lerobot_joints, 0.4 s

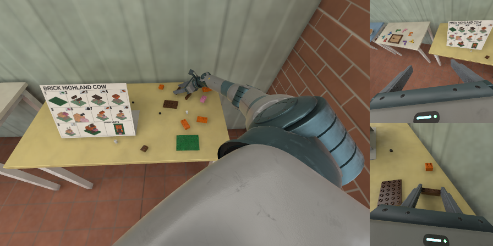R joints 30 46 -32 45 -70 34 -69, 736 -571 27, 74 26 -62, 33 -94 0, 62. L joints 92 82 -45 139 91 -95 -142, 462 397 594, 68 -3 -73, -24 -95 -18, 128. Torso joints 805. Base. Head -43 55. Camera 107 -49 780, 42 -39 -82, -68 -73 0
{"right_j1.pos": 30.1, "right_j2.pos": 45.5, "right_j3.pos": -32.0, "right_j4.pos": 45.3, "right_j5.pos": -70.1, "right_j6.pos": 34.1, "right_j7.pos": -69.4, "right_grip.pos": 49, "left_j1.pos": 92.1, "left_j2.pos": 82.1, "left_j3.pos": -44.8, "left_j4.pos": 139.3, "left_j5.pos": 91.0, "left_j6.pos": -95.4, "left_j7.pos": -142.3, "left_grip.pos": 100, "t1.pos": 805.3, "forward.pos": 0.0, "left.pos": 0.0, "turn_left.pos": 0.0, "pan.pos": -43.0, "tilt.pos": 55.0}

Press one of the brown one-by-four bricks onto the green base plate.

{"right_j1.pos": 29.6, "right_j2.pos": 48.4, "right_j3.pos": -33.8, "right_j4.pos": 50.5, "right_j5.pos": -71.6, "right_j6.pos": 32.8, "right_j7.pos": -63.8, "right_grip.pos": 41, "left_j1.pos": 92.1, "left_j2.pos": 82.1, "left_j3.pos": -44.8, "left_j4.pos": 139.4, "left_j5.pos": 91.0, "left_j6.pos": -95.4, "left_j7.pos": -142.3, "left_grip.pos": 100, "t1.pos": 805.4, "forward.pos": 0.0, "left.pos": 0.0, "turn_left.pos": 0.0, "pan.pos": -42.9, "tilt.pos": 55.0}
